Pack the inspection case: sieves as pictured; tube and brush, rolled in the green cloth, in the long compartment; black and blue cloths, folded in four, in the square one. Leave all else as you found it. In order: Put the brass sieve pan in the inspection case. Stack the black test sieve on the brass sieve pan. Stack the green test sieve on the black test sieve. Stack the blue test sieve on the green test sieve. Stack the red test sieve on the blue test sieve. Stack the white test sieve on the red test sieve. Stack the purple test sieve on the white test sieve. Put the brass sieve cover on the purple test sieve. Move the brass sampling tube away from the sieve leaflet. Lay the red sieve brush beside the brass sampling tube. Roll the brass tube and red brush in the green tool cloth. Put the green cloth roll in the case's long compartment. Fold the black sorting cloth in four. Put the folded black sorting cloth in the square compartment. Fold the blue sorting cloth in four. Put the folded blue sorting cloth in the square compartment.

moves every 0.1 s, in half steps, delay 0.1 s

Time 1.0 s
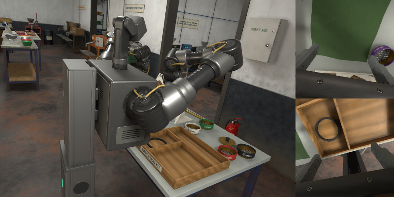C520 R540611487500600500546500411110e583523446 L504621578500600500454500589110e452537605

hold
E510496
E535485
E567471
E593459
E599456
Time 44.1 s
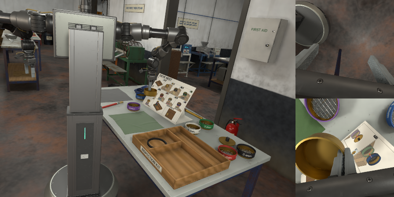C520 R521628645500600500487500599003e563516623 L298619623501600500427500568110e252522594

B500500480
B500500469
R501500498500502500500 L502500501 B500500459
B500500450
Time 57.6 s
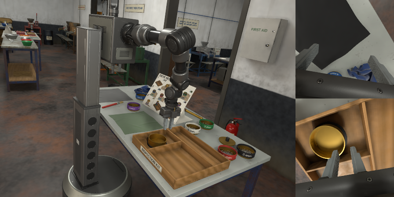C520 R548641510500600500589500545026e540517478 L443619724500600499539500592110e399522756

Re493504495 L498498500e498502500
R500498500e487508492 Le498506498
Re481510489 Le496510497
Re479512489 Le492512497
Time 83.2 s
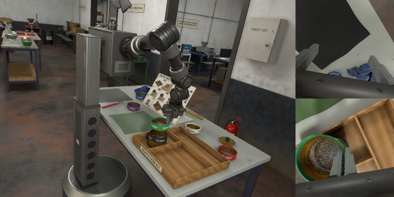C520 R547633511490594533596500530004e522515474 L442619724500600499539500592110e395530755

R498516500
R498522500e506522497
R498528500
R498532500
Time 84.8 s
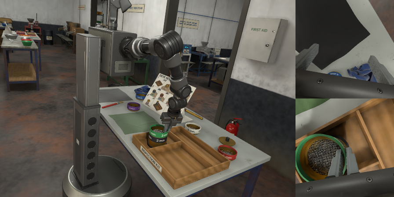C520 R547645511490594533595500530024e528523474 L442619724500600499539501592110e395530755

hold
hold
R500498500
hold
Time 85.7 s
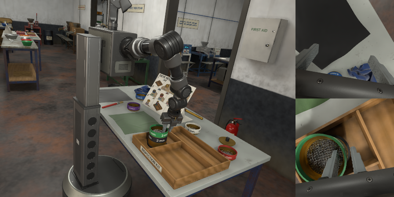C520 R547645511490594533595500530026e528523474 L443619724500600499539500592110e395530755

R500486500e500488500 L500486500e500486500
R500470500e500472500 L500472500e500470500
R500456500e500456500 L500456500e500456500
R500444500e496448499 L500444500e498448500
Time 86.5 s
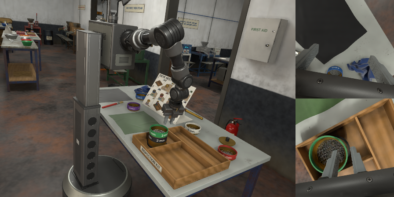C520 R547630511490594533595500530026e527508474 L443604724500600499539500592110e395515755

R500454500e500454500 L500454500e500454500
R500452500e500454500 L500454500e500454500
R500454502e502454500 L498454500e500454500
R500456500e502456500 L500456500e502454500
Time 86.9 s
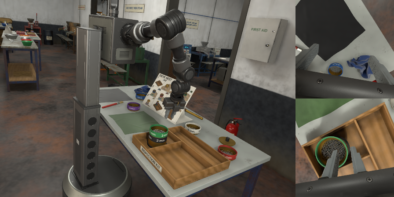C520 R547621511490594533595500530026e527499474 L443595724500600499539500592110e395505755

R500464500e506462501 L500462500e502458500
R500476500e506472501 L500476500e504470501
L500490500
R500498500
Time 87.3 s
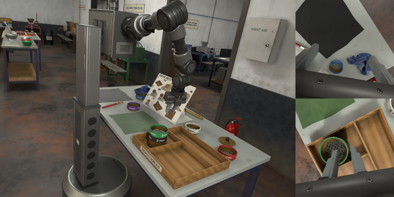C520 R547615511490594533595500530026e528493474 L442589724500600499539501592110e395499755

hold
hold
hold
R495504520
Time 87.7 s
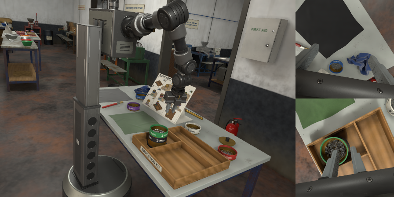C520 R547615511490594533595500530026e528493474 L443589724500600499539500592110e395499755

R494508544
R490516573
R488520591502502502500
R484524609
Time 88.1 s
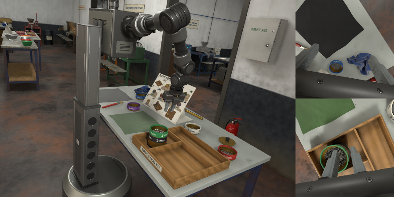C520 R546617521490594533596500530026e530496475 L442589724500600500539500592110e395499755

R483524613502504500500
R483524617
R483524615502502500500
R483524615
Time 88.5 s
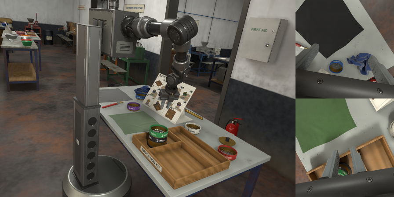C520 R542622543490594534596500528026e541506479 L443589724500600499539500592110e395499755

R481526616502502502500
R478524618
R475522616502502500500
R471520613502502500500e562580583
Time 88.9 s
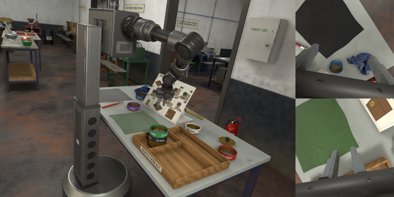C520 R539627565490593535596501527026e554522489 L443589724500600500539500592110e395499755

R469518611502504500500e558576592
R467516613504506501500e553574600
R463516612504508501500
R459514612504510501500
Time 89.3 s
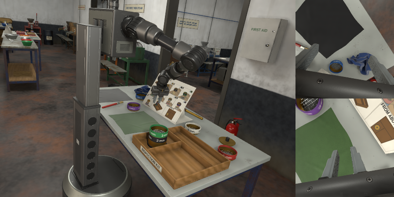C520 R533630587491592537597500524026e565537507 L443589724500600500539500592110e395499755

R455512611504510501500
R451512609504510501500
R449510608506510501500
R449510610506510501500e508552640
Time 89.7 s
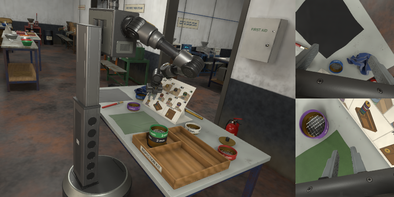C520 R524633609493591540599500517026e571552530 L443589724500600500539500592110e395499755

R449510608504510501500e499546645
R451510609504508501500e491536648
R450510606504508501500
R452510607504510501500
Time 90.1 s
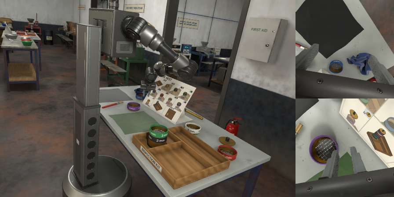C520 R514635630495590544599500511026e571562557 L443589724500600500539500592110e395499755

R453512609504510501500
R457514609504508501500
R459516610502506500500e450520604
R463518610502504500500e448512602
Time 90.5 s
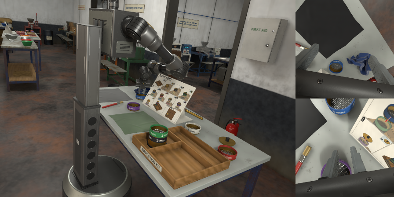C520 R504638654497589546600501504026e561569586 L443589724500600500539500592110e395499755

R465520610e447508594
R469524611e444506585
R472524609e441504581
R475522600e444500571
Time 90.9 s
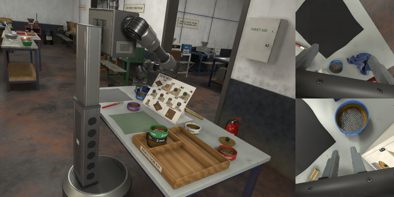C520 R499642674498589546600501504026e553570600 L443589724500600499539500592110e395499755

R479518584500500500503
R485512565
R490510545
R497506524
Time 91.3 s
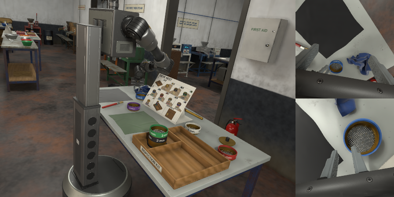C520 R495646690498589546600501503029e542570614 L442589724500600499539500592110e395499755

R499502508
hold
hold
hold
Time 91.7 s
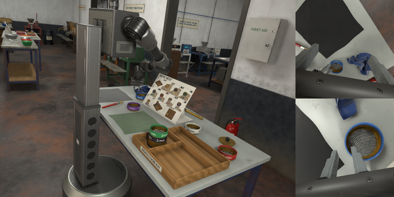C520 R495646691498589546600501503029e541570614 L443589724500600499539500592110e395499755

hold
R499512506
R500524512
R499540520
R499548524
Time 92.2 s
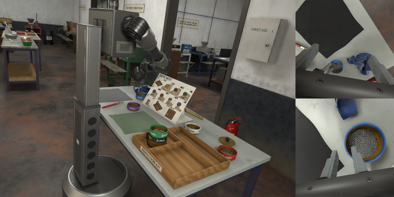C520 R495650693498589546600501504029e539571615 L443589724500600499539500592110e395499755

R499552522e470510514
R500546516502500498500e472508512
R501538510
R499528506
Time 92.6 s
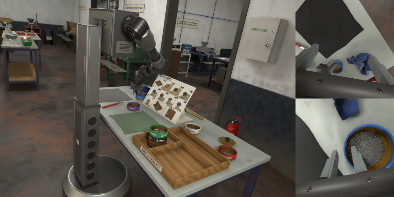C520 R494660697498588547600500504029e533573618 L443589724500600499539500592110e395499755

R502516502
hold
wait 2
R498500500500500500471
hold
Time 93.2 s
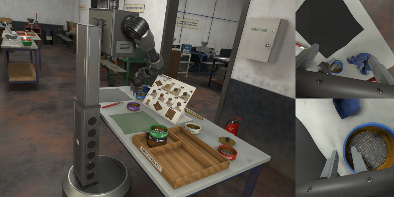C520 R495662698498588547600500503029e531574618 L443589724500600499539500592110e395499755

hold
hold
hold
hold
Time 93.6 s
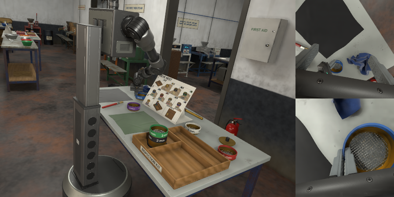C520 R494662698498588547600500503004e531574618 L443589724500600499539500592110e395499755

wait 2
R496480497
R491456493
R485428488500500500500
R481414479e532478500
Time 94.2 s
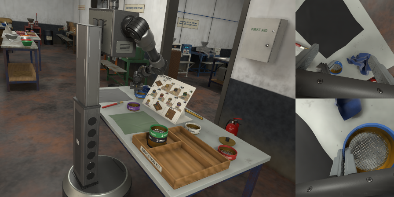C520 R493655696498588547600500503004e535572617 L443589724500600499539501592110e395499755

R472406466e529480498
R466408451e525486495
R470418436
R479430427
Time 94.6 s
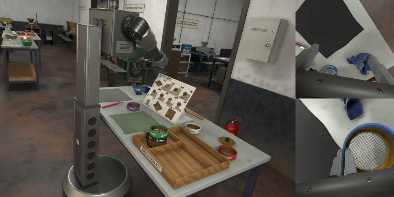C520 R488639689498588547600500503004e539570616 L443589724500600499539501592110e395499755

R501446417500494500500
R518462412500486500500
R539478404498482500500e564490440
R550486398498482500500e573488421
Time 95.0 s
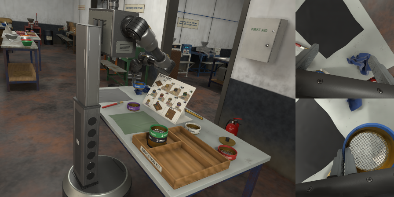C520 R488629673495588547600500509004e545570610 L442589724500600499539501592110e395499755

R556490394498482500500e575488403
R554492394500480500500e569488390
R554492394500480500500
R554492394500482500500
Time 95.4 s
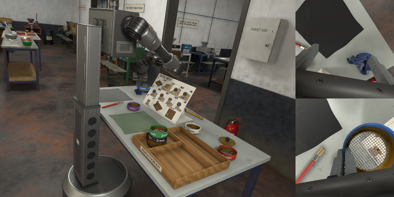C520 R500627650489588546597500523004e562567586 L443589724500600499539501592110e395499755

R554492398500482500500
R556492398500482500500
R556492398500482500500
R556492398500484500500
